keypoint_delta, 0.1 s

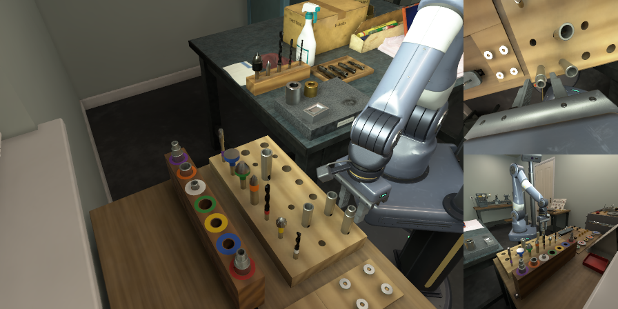R 232 593 451, -1 100 0, -46 0 89, 38. Base. Camera 1506, -4 67 74, 100 6 0

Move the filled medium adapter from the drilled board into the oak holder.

R501510500 B500500500
